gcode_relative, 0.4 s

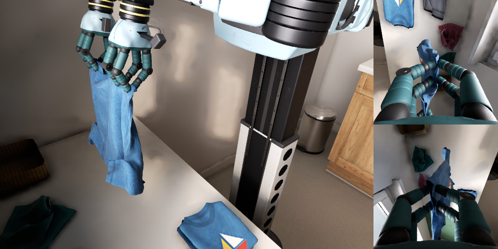R 485 -177 466, 28 11 -95, -96 6 -28, 0, tips 19 -10 129, 19 6 127, -19 6 128, -19 -7 129. L 488 0 484, 24 1 -97, 96 15 24, 0, tips 20 9 128, 19 -7 128, -19 -9 129, -19 7 128. Base. Camera 728 520 759, -51 -65 -56, -79 61 3

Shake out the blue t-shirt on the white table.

T1 G91 G1 X-0.3 Y-8.1 Z13.4 A-4.8 B0.6 C1.1 S0.0
T2 G91 G1 X-2.5 Y-2.9 Z-2.0 A0.7 B-0.3 C-6.2 S0.0
